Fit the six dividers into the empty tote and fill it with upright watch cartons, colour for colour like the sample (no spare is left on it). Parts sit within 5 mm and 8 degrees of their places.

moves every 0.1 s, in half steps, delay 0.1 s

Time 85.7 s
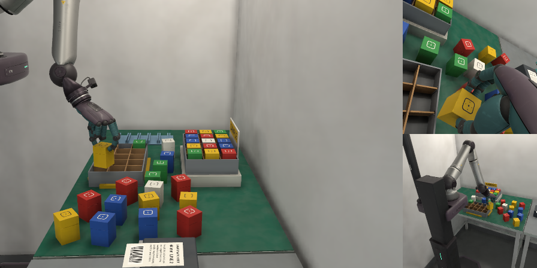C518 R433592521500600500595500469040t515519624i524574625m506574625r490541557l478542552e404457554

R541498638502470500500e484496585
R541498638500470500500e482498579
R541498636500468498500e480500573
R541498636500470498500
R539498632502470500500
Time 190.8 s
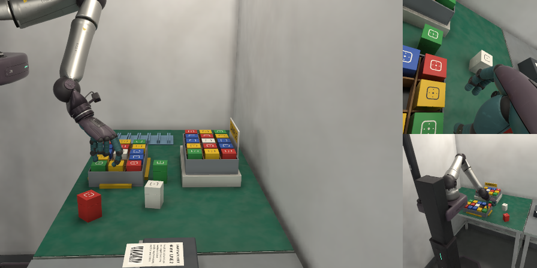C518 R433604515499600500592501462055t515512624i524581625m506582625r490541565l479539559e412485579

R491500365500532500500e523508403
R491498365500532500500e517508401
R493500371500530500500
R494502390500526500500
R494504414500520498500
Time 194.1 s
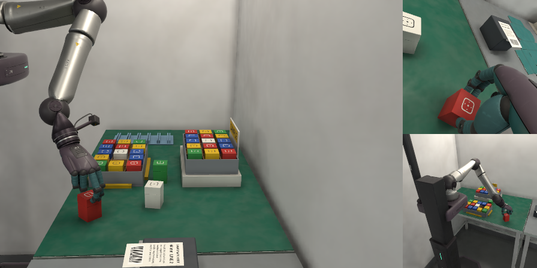C518 R431612476500600500575500434041t515520624i524575625m507575625r490540563l479539557e419495549

R499414516500496500500l500500498
R500396538500490500500r500500497l500500498e476398535
R502406572500478500500
R505430602500466500500t500513498r500501497l500501498
R510462627500456500500e478462585
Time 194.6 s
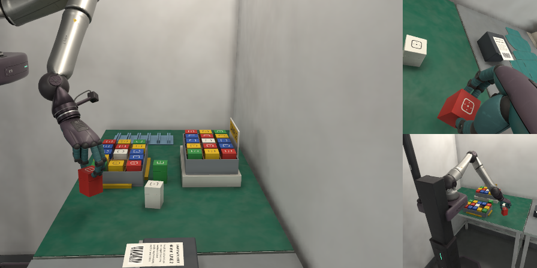C518 R432595483500600500580500440040t515519624i523574626m506574625r490540559l479540554e415479554

R511482637500452500500e478476587
R511492641500450500500r500501499l500501498e477488589
R509496643502450500500e476490585
R509498643502452500500
R509500643502452500500r500501499
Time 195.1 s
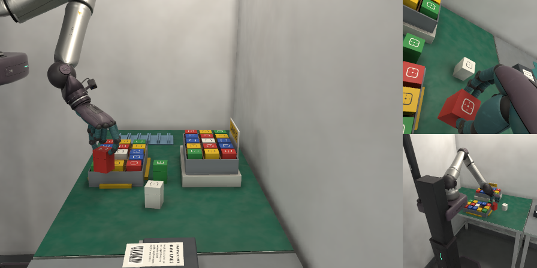C518 R435591512500600500595500470040t515519624i523574626m506574625r490542557l478541551e410474572

R509500641500452500500e462488580
R509500637500452500500e462490572
R506498618500460500500e463490564
R505498594502470500500
R503498558
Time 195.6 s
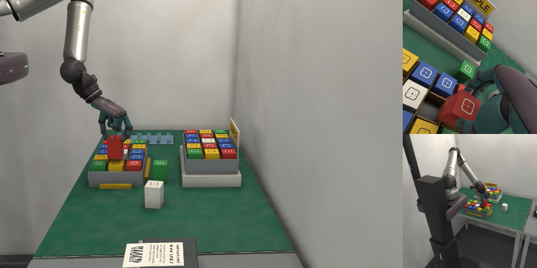C518 R437591539500600499600500502040t515519624i523574626m506574625r490542556l478541551e403471588

R501500528502492500500
hold
hold
R498498498
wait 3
R498498494
hold
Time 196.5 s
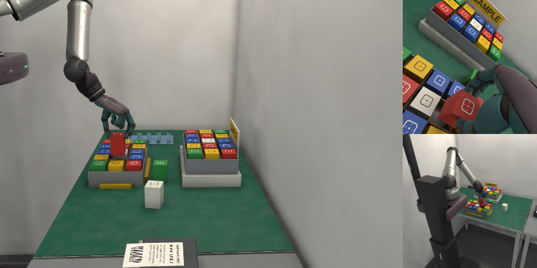C518 R437591545500600500600500507040t515519624i523574626m506574625r490542556l478541551e401470591

hold
hold
hold
R498518498500500498500
R498538500
R500564500
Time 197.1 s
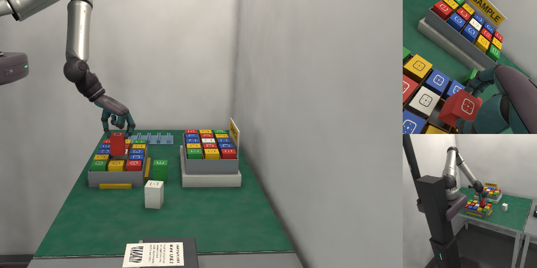C518 R437592544500600500600500507040t515519624i523574626m506574625r490542556l478541551e401471591

R500580500500498498500e530586508
R498578500e526586507
R498566498t500510499i500494499m500495499r500501500e518574509
R498542500t500503500i500498500m500498500r500501500e510548505
Rt500499500i500501500m500501500r500499500e506520498
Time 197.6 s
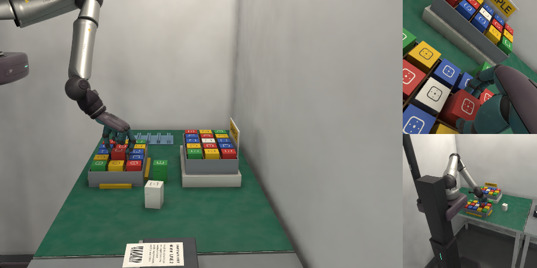C518 R438606545501600500600499508040t514519624i523574626m506574625r490542556l478541551e406486592

Rt500497500i500504500m500503500r500499500
Rm500503500
hold
Rm500502500
hold
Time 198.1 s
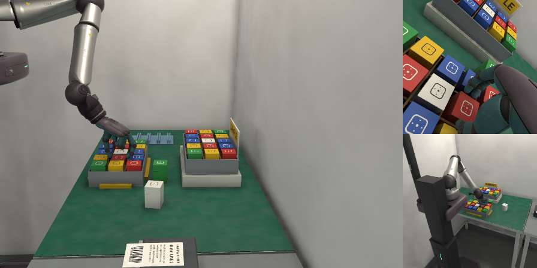C518 R437609545501600500600499508045t514517624i524577626m506577625r490542556l478541551e407488592

R498496498t501497500m500502500
R498478494
R499456486t501493500i499506500m500506500r500500501l500499501
R500436460t500495500i500504500m500504500r500498503e497448478
R503428432t500498500r500499506l500499504e506448456
R505438404l501499504e520462431
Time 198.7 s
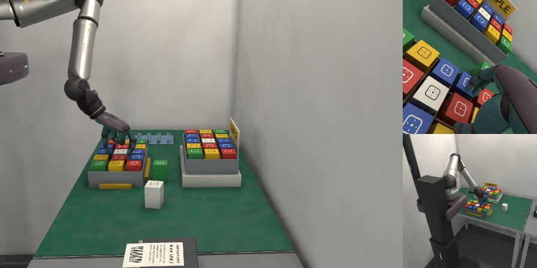C518 R438603543501600500600499508055t515512624i523582626m506582625r490541557l478541551e406483591

R506450386r500500503l501499506e528476415
R506462374r500500502e531492407
R506466372r500500502l500500504e529498407
R504470372l500500502e527504407
R504472378r500500502e523506409
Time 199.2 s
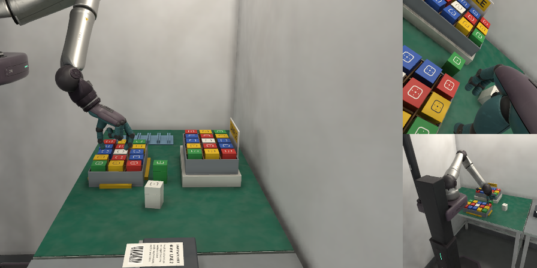C518 R439593521501600500600499508055t515512624i524582626m506582625r490541563l479539558e411478575

R503476394e516504421
R502480416r500500502e511506438
R501488448
hold
hold
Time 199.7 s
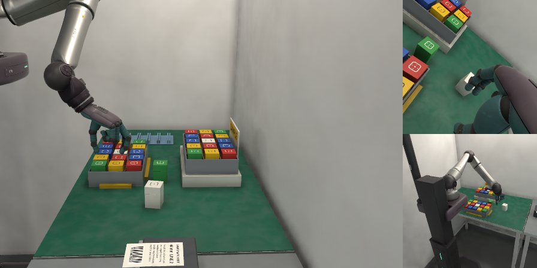C518 R440589500501600500600499508055t515512624i524582626m506582625r490541566l478539559e415479560

hold
hold
hold
hold
R498500502
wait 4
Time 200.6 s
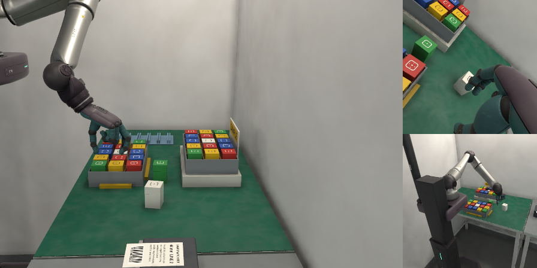C518 R440589500501600500600499508055t515512624i524582626m506582625r490541566l478539559e415479559

hold
hold
hold
hold
hold
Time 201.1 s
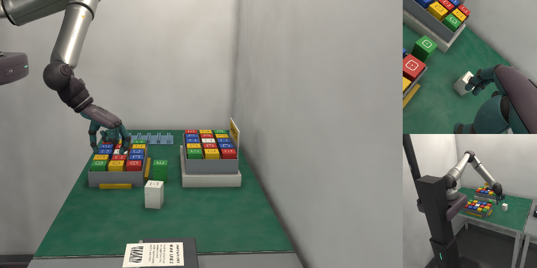C518 R440589500501600500600499508055t515512624i524582626m506582625r490541566l478539559e415479559

hold
